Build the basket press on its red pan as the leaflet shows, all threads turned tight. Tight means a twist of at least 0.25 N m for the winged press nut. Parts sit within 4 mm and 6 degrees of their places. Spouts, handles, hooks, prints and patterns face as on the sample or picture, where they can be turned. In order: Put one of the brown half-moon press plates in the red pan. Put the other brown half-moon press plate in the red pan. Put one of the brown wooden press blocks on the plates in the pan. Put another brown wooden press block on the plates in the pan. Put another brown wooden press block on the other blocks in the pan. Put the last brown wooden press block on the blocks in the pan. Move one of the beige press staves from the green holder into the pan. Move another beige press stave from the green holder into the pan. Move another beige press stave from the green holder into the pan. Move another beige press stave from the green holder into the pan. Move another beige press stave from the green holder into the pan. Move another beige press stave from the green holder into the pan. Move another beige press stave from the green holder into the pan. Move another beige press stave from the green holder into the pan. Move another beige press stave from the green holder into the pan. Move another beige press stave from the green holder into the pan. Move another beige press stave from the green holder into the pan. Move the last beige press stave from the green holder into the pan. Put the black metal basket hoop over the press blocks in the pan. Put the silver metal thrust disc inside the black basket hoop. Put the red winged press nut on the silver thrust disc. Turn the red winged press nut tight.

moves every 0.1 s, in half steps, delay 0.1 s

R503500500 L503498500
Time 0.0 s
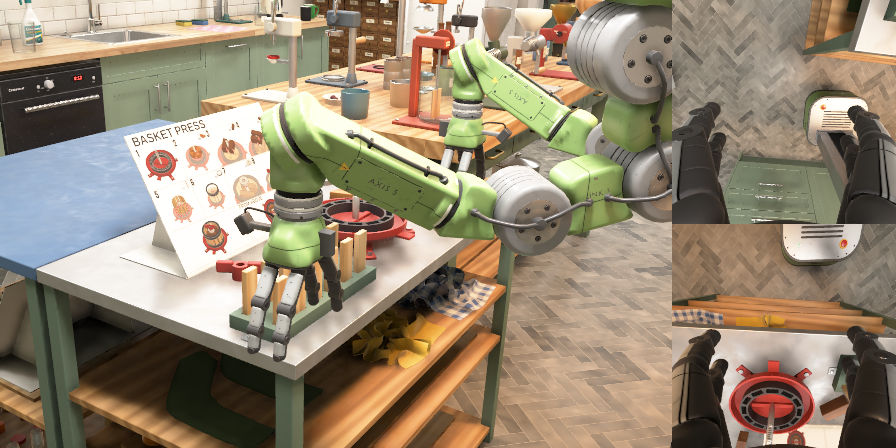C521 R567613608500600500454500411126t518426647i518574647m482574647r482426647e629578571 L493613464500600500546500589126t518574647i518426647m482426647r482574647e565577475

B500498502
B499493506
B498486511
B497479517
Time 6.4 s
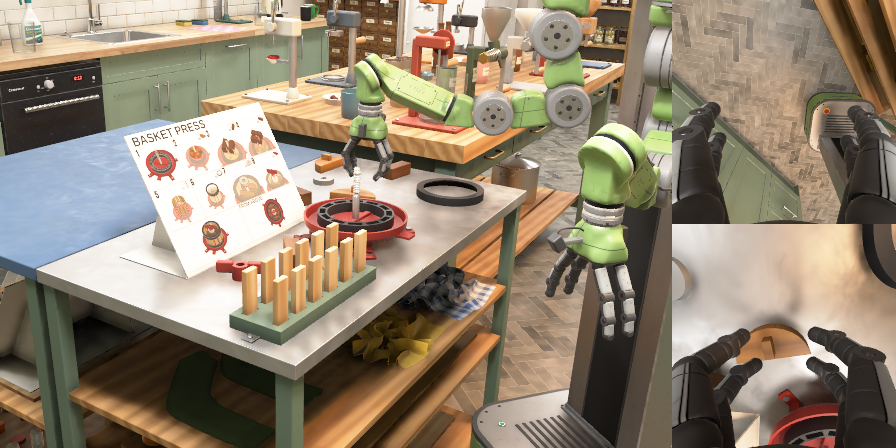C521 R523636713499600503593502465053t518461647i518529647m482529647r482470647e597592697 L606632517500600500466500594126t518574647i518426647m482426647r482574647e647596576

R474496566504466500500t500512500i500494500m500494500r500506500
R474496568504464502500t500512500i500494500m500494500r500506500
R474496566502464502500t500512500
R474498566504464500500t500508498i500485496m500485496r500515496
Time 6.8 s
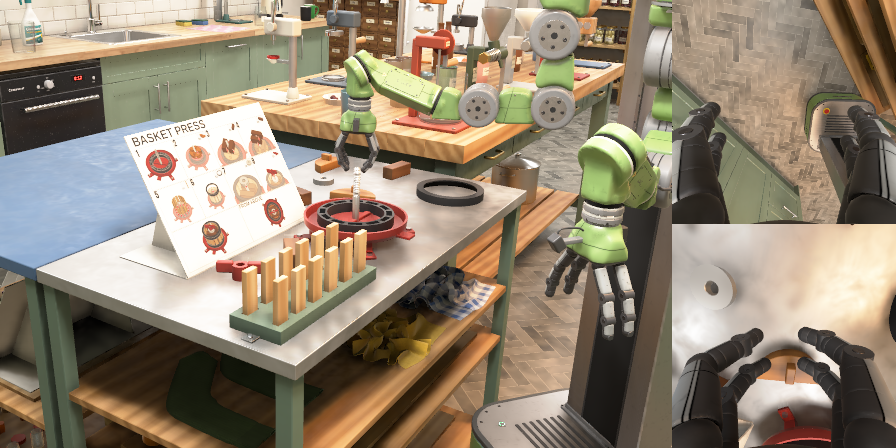C521 R517635726498600504599502487032t518473647i518522647m482522647r482478647e592589701 L606632517500600500466500594126t518574647i518426647m482426647r482574647e647595576

R476498566504464500500t500502500i500499500m500499500r500501500
R476496566504464500500t500504499i500496499m500496499r500504499
R476496566504464500500t500501501i500506502m500506502r500494502
R474496564504464502500i500504501m500504501r500496501
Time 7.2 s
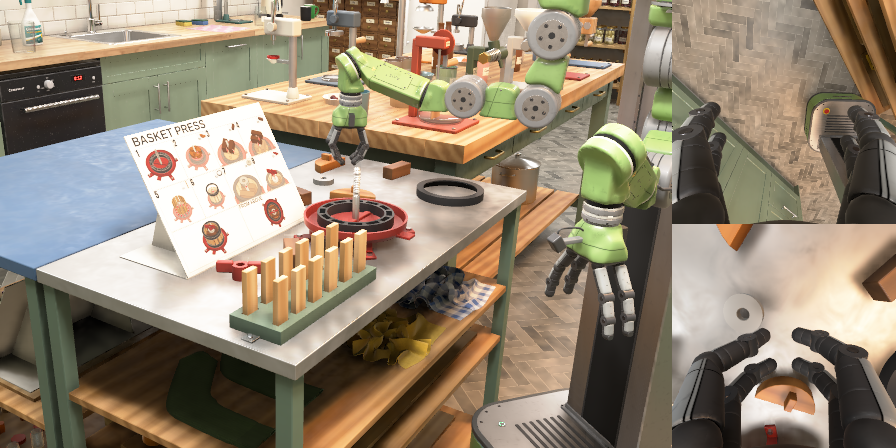C521 R511635740498600505599501514020t518480646i518516646m482516646r482484646e585585708 L606632517500600500466500594126t518574647i518426647m482426647r482574647e647596576

R476496564504464502500
R476496566504466502500
R476496566504466502500
R476498564504464502500
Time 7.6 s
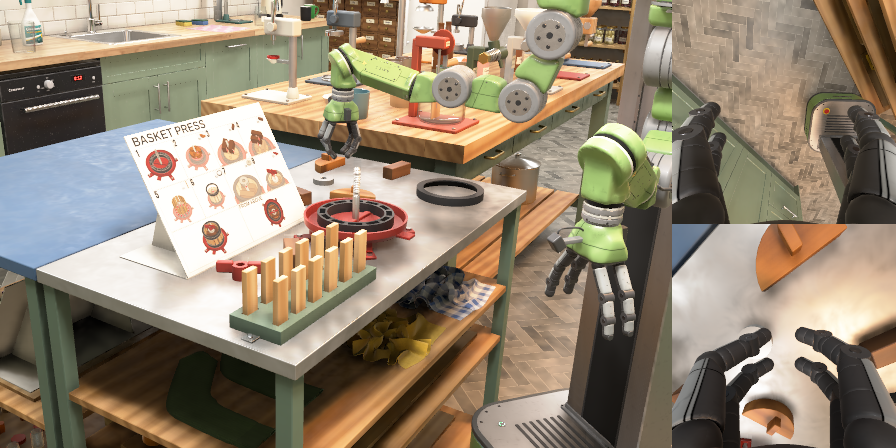C521 R505635756496600506590501543024t518480647i518520647m482520647r482480647e576579718 L606632517500600500466500594126t518574647i518426647m482426647r482574647e647596576

R476496564504464502500
R476496564504464502500e470482540
R476496566504464502500
R476496566504464502500
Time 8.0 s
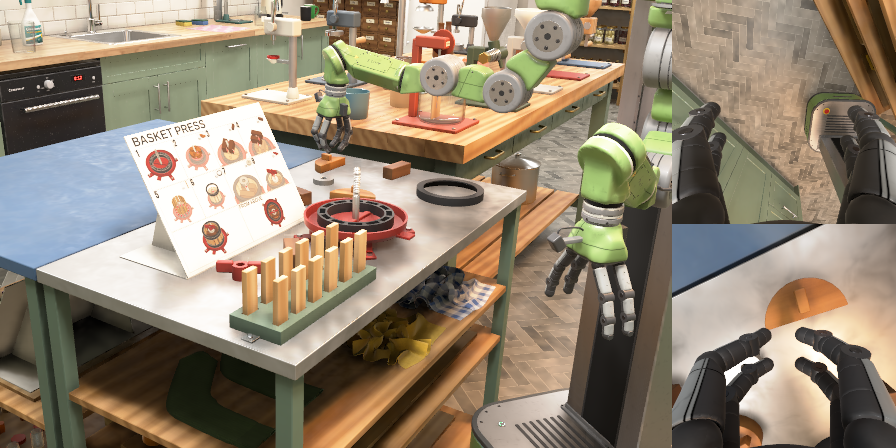C521 R499635770493600507575500566024t518480647i518520647m482520647r482480647e570574727 L606632517500600500466500594126t518574647i518426647m482426647r482574647e647596576

R476494562504466504500
R482496551504472502500
R487496537502480502500
R494496520502490502500
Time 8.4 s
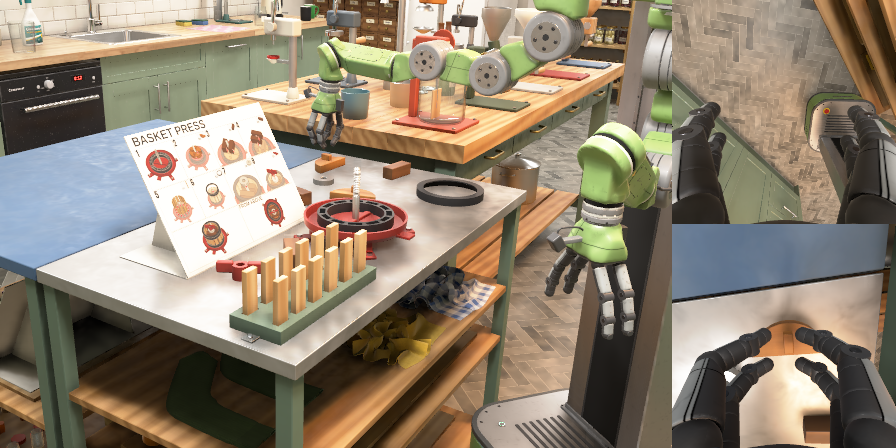C521 R495634781491599507561500580024t518480647i518520647m482520647r482480647e565567733 L606632517500600500466500594126t518574647i518426647m482426647r482574647e647596576

R500498504502496502500
hold
R502496498
R502500498
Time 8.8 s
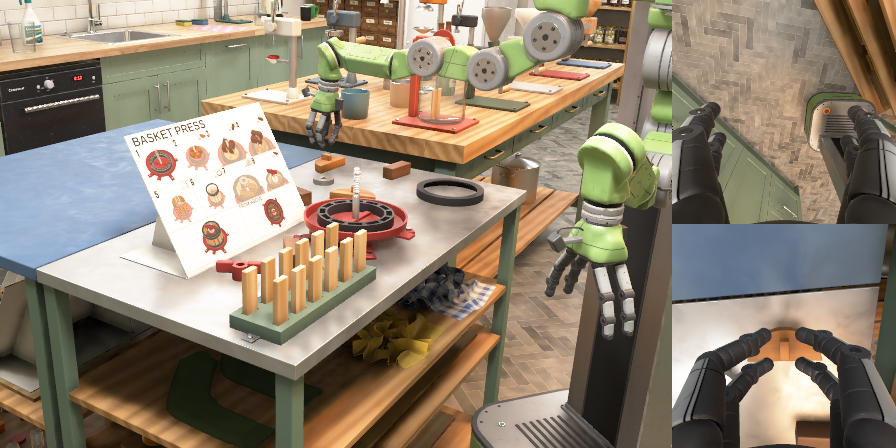C521 R494634783490599507558500582024t518480647i518520647m482520647r482480647e564566735 L606632517500600500466500594126t518574647i518426647m482426647r482574647e647596576

R502518496
R503536494t500503500i500497500m500497500r500503500
R504544496t500505500i500495500m500495500r500505500
R502540498t500505500i500495500m500495500r500506500
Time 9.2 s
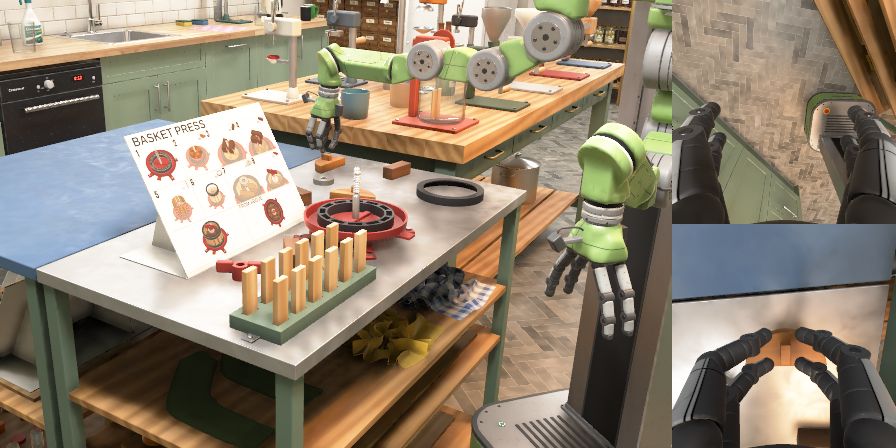C521 R494641782490599507558500581019t518482647i518518647m482518647r482482647e564569735 L606632517500600500466500594126t518574647i518426647m482426647r482574647e647596576

R502524498t500505500i500494500m500494500r500506500
Rt500505500i500494500m500494500r500506500e504524496
Rt500505500i500494500m500494500r500506500
Rt500505500i500494500m500499500r500501500
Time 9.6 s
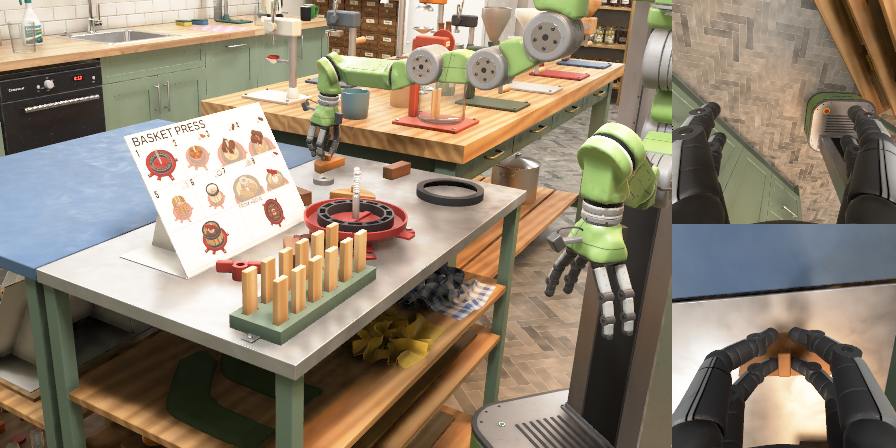C521 R494644782490599507558500581006t518489647i518511647m482514648r482486648e564571735 L606632517500600500466500594126t518574647i518426647m482426647r482574647e647596576

Rt500505500i500494500m500500499r500501499
Rt500505500i500495500
Rt500502499i500496498m500492497r500508497
Rt500508495i500487493m500482493r500518493
Rt500510494i500485491m500480492r500520492
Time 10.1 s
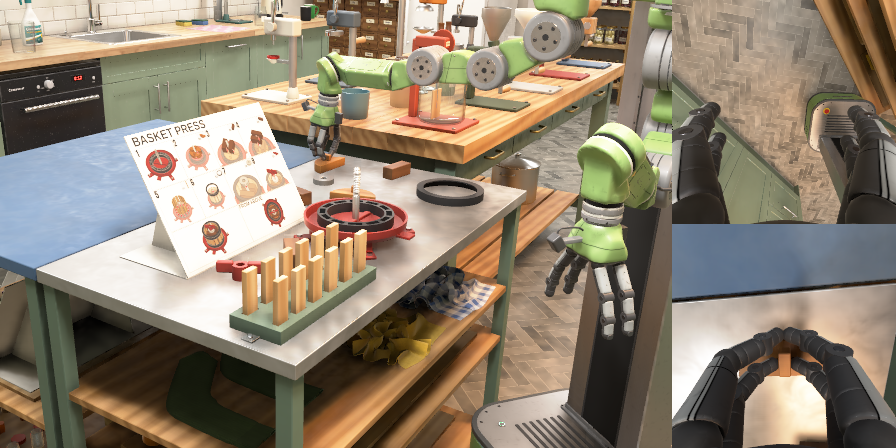C521 R494644782490599507558500581000t518493647i518506647m482514647r482487647e564571735 L606632517500600500466500594126t518574647i518426647m482426647r482574647e647596576

Rt500502499i500496498m500491497r500509497
Rt500500499i500498499m500492498r500507498
hold
R504496496t500501499
R506494497r500508497e506512497
Rm500492497
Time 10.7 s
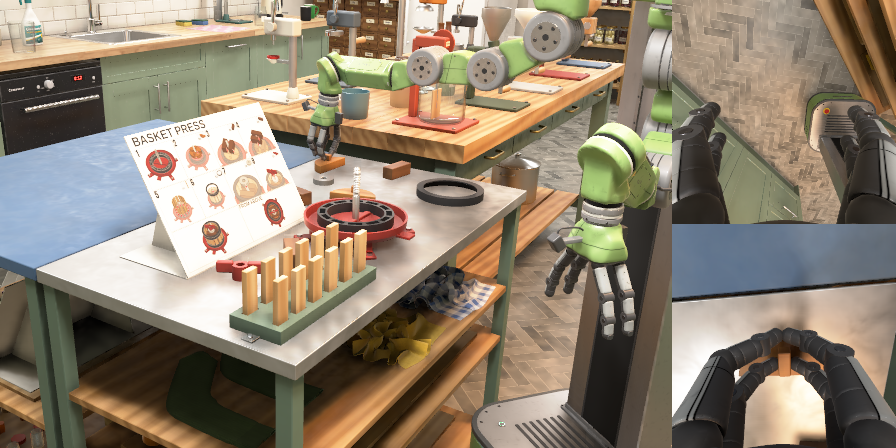C521 R494644782490599507558500581000t518492646i518506646m482513648r482487648e564571735 L606632517500600500466500594126t518574647i518426647m482426647r482574647e647596576

hold
hold
Rt500503500
R504490496
R505474490500504500500
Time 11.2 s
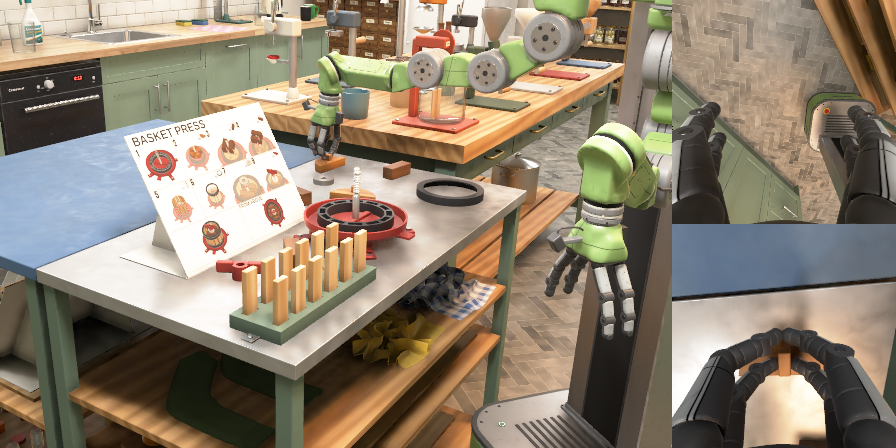C521 R495644782490599507558500581000t518492646i518506646m482513648r482487648e565573734 L606632517500600500466500594126t518574647i518426647m482426647r482574647e647596576

R506462478500510498500t500502499
R512460457496522496500
R515464439494532495500
R516470429495536493500
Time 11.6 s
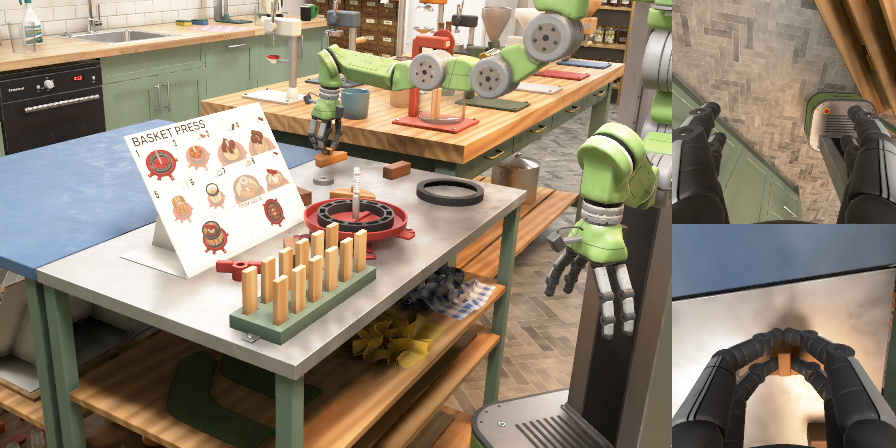C521 R496638777492599507565500576000t518493646i518506646m482513648r482487648e566574731 L606632517500600500466500594126t518574647i518426647m482426647r482574647e647596576

R517478425493536493500
R517480425493538493500
R518484427493538493500
R518484427492538495500
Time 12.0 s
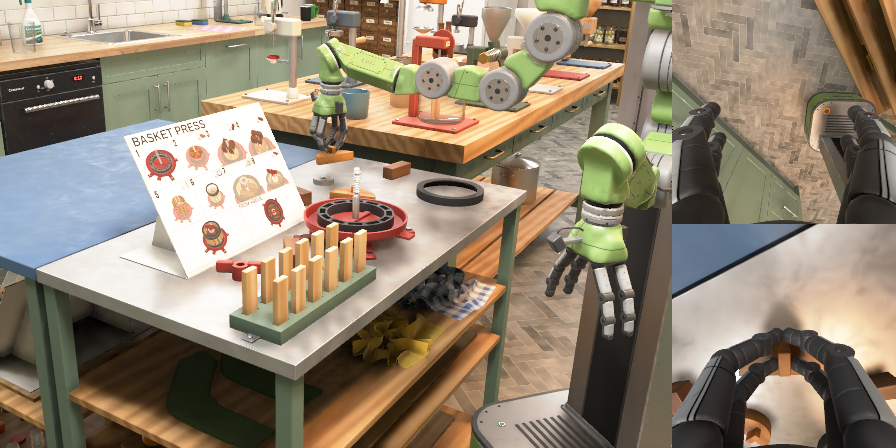C521 R499632760498600504585500553000t518493646i518506646m482513648r482487648e569578721 L606632517500600500466500594126t518574647i518426647m482426647r482574647e647596576

R519486425490538495500
R519486425490540495500
R519488425490538495500
R519490425490538497500
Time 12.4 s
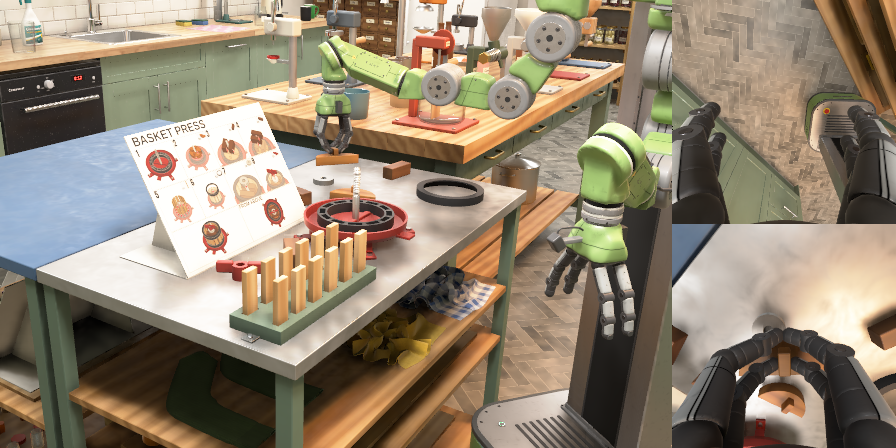C521 R503630744500600498596500527000t518493646i518506646m482513648r482487648e573581715 L606632517500600500466500594126t518574647i518426647m482426647r482574647e647596576

R521490426490538497500
R521492426490540497500
R521492426492540497500
R521494426492538499500e525510470
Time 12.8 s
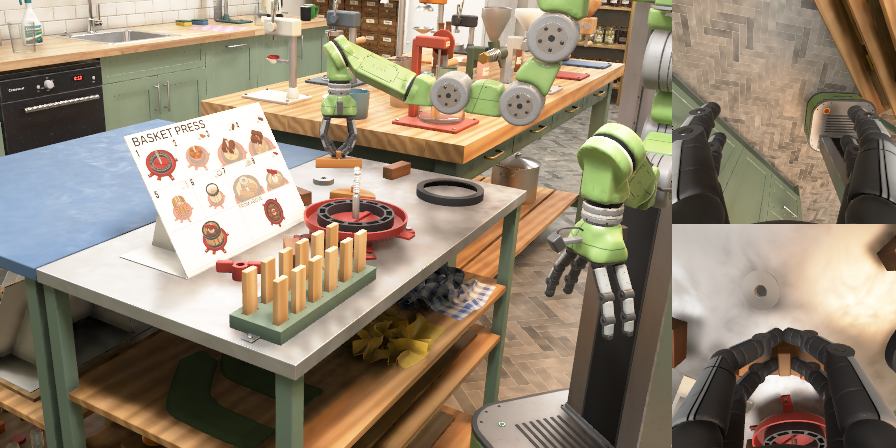C521 R506628730500600492600500502000t518493646i518506646m482513648r482487648e577584710 L606632517500600500466500594126t518574647i518426647m482426647r482574647e647596576

R521494426490538499500e529506470
R522494428490538499500e531512473
R524496428492538501500e533518471
R526496428492538501500e537520471
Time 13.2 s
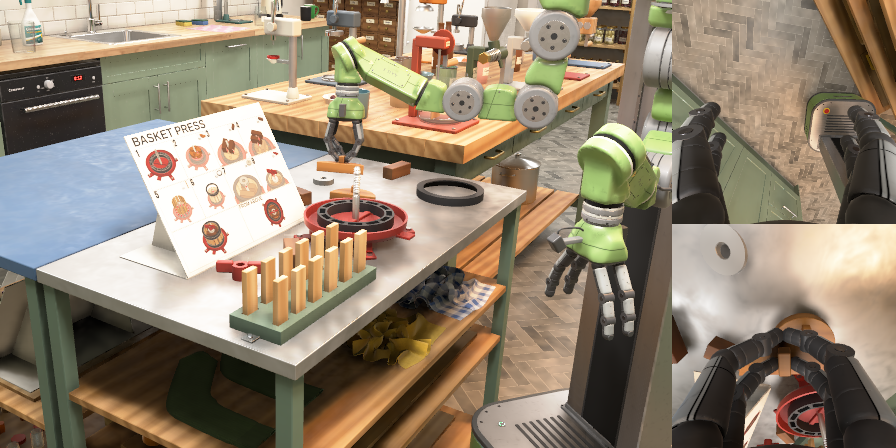C521 R510627714497599487596499474000t518493646i518506646m482513648r482487648e583587703 L606632517500600500466500594126t518574647i518426647m482426647r482574647e647596576

R528496428492538501500e536522473
R529496426494538501500e540520473
R531496426494538501500e542518474
R530496428494538501500
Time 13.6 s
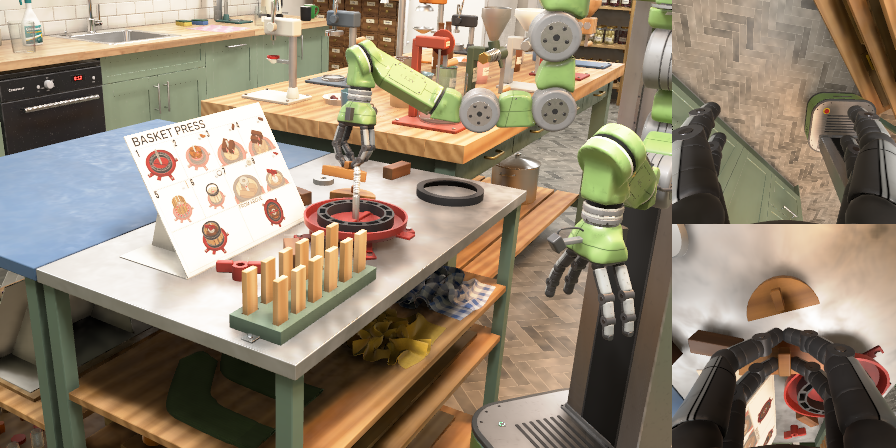C521 R516627698491598484585499448000t518493646i518506646m482513648r482487648e592592697 L606632517500600500466500594126t518574647i518426647m482426647r482574647e647596576

R532496429494538501500
R532496429496538502500
R534498429496538500500
R534496431496538500500
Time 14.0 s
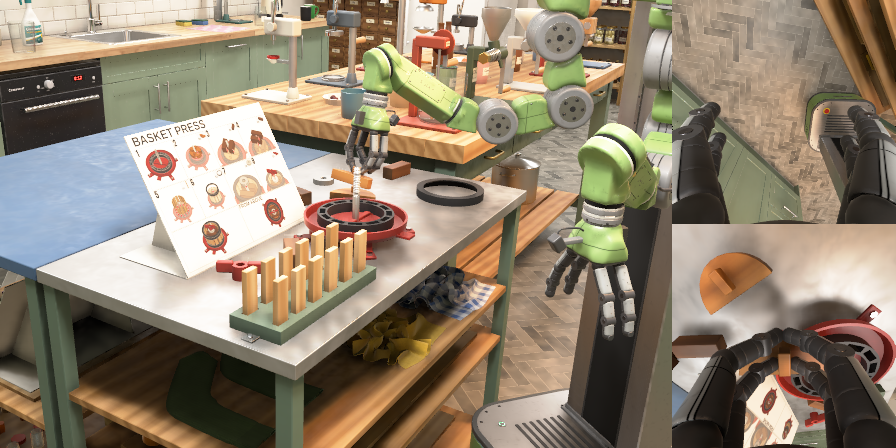C521 R523626681484598485564498423000t518493646i518506646m482513648r482487648e603599690 L606632517500600500466500594126t518574647i518426647m482426647r482574647e647596576

R534496431498538498500e528510480
R532496431498538498500e524502480
R530496432498538498500e516502481
R528496436498538496500e508498483
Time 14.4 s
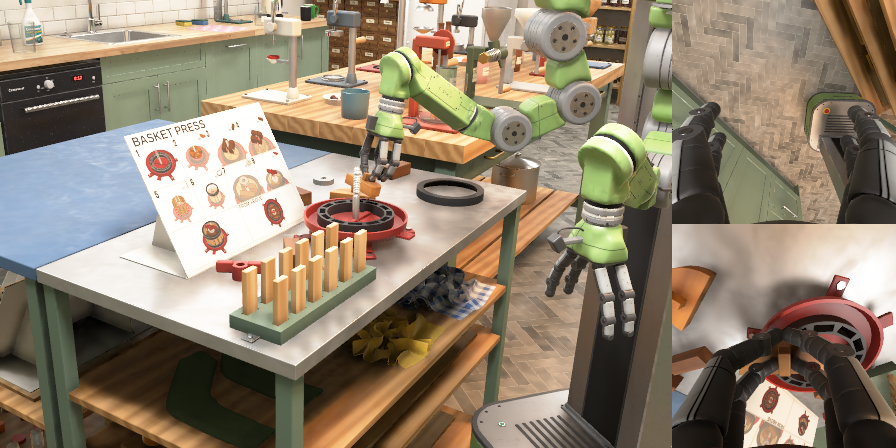C521 R530625665481598489540497408000t518493646i518506646m482513648r482487648e608601686 L606632517500600500466500594126t518574647i518426647m482426647r482574647e647596576

R525496440499538494500e500490482
R519496443499538492500
R513498447501538490500
R506498452501536490500
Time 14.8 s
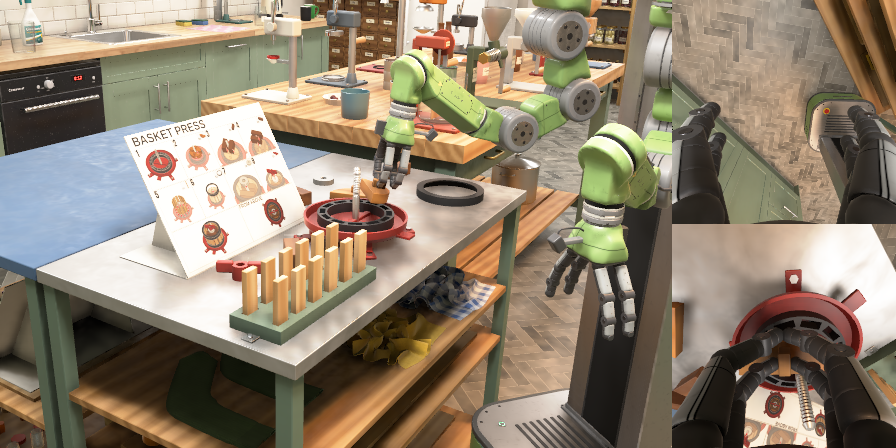C521 R534625652483598494512496401000t518493646i518506646m482513648r482487648e607599682 L606632517500600500466500594126t518574647i518426647m482426647r482574647e647596576

R502498458499536488500
R497498466499536486500
R490500471499536486500
R486502475497534486500
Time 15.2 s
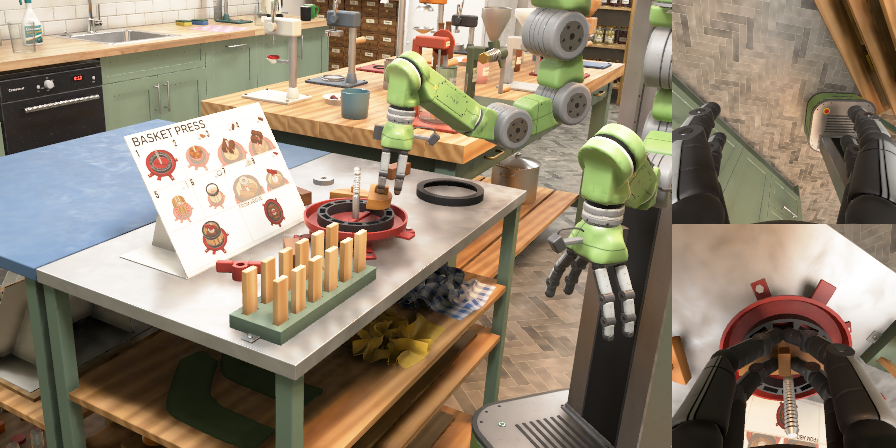C521 R534625643492600499484497401000t518493646i518506646m482513648r482487648e600594676 L606632517500600500466500594126t518574647i518426647m482426647r482574647e647596576

R482502480497534486500
R479502486495534484500
R481506488495532484500
R483506492495530486500
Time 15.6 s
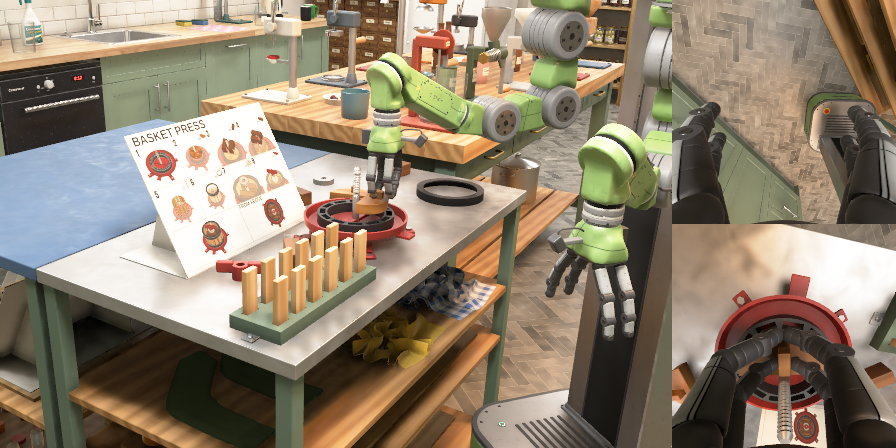C521 R531626639503600498462499407000t518493646i518506646m482513648r482487648e594590673 L606632516500600500466500594126t518574647i518426647m482426647r482574647e647596576

R484504497495524490500
R492500501496512496500
hold
hold
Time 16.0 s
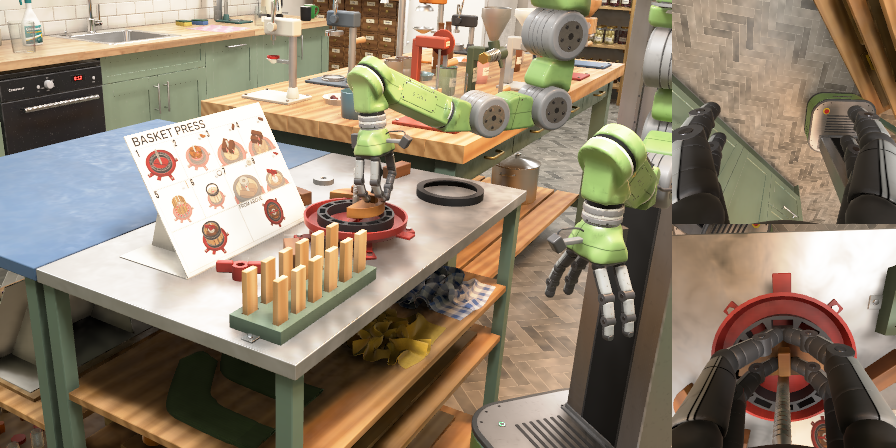C521 R527627638511599494447501415000t518493646i518506646m482513648r482487648e588588672 L606632517500600500466500594126t518574647i518426647m482426647r482574647e647596576

L502498502
hold
R502500502
R500500504
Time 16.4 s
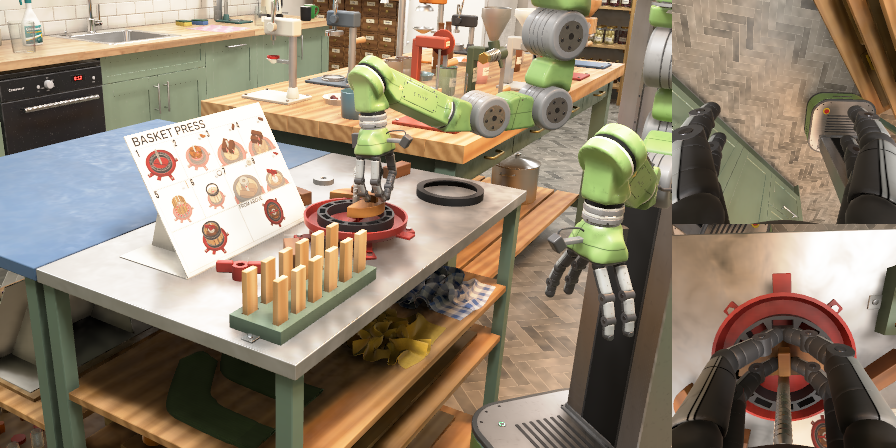C521 R528627638510599494447500415000t518493646i518506646m482513648r482487648e588588673 L606632517500600500466500594126t518574647i518426647m482426647r482574647e647596576

R500500504
hold
hold
hold
